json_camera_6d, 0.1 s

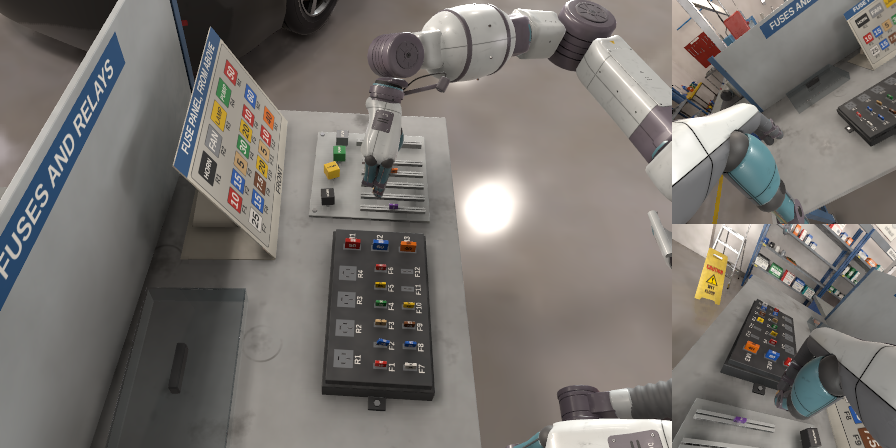R 86 -76 1103, -5 70 71, -29 67 -68, 0, tips 21 47 153, 25 68 154, 9 56 78. L 236 272 578, -1 63 77, 100 4 -1, 119, tips 22 14 152, 30 -130 154, 6 -130 154. Camera 905, 1 -63 -77
{"right": {"position": [0.086, -0.076, 1.103], "rotation": [0.954, 0.244, -0.173, -0.295, 0.669, -0.682], "gripper": 0.000, "thumb": [0.021, 0.047, 0.153], "index": [0.025, 0.068, 0.154], "middle": [0.009, 0.056, 0.078]}, "left": {"position": [0.236, 0.272, 0.578], "rotation": [0.037, -0.774, 0.633, 0.999, 0.037, -0.013], "gripper": 0.119, "thumb": [0.022, 0.014, 0.152], "index": [0.030, -0.130, 0.154], "middle": [0.006, -0.130, 0.154]}}

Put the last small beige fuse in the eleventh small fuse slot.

{"right": {"position": [0.099, -0.037, 1.064], "rotation": [0.955, 0.241, -0.173, -0.293, 0.670, -0.682], "gripper": 0.000, "thumb": [0.022, 0.055, 0.150], "index": [0.026, 0.060, 0.152], "middle": [0.009, 0.056, 0.078]}, "left": {"position": [0.236, 0.273, 0.578], "rotation": [0.036, -0.774, 0.632, 0.999, 0.037, -0.012], "gripper": 0.119, "thumb": [0.022, 0.014, 0.152], "index": [0.030, -0.130, 0.154], "middle": [0.006, -0.130, 0.154]}}
